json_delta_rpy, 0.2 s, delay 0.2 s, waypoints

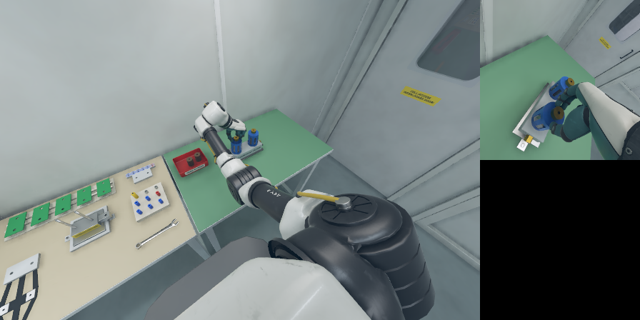R 571 -369 148, 0 0 -100, 4 -100 0, 32, tips 15 24 124, 23 71 125, 6 71 125, -10 40 58, -22 40 53. Base. Head -34 50. Camera 56 -46 701, 53 -36 -77, -56 -83 0

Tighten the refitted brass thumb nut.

{"arm": {"position": {"x": -0.9, "y": -1.2, "z": -0.4}, "rotation": {"roll": 0.1, "pitch": 0.1, "yaw": 50.8}, "grip": 0.35, "thumb": {"thumb_x": 0.1, "thumb_y": -0.8, "thumb_z": 0.0}, "index": {"index_x": 1.0, "index_y": -0.6, "index_z": -0.1}, "middle": {"middle_x": 0.2, "middle_y": -0.8, "middle_z": -0.5}, "ring": {"ring_x": -0.2, "ring_y": -0.3, "ring_z": 5.1}, "little": {"little_x": 0.6, "little_y": -0.8, "little_z": 6.2}}, "base": {"forward": 0.1, "left": -0.6, "turn_left": 0.0}, "head": {"pan": 0.2, "tilt": 0.0}}
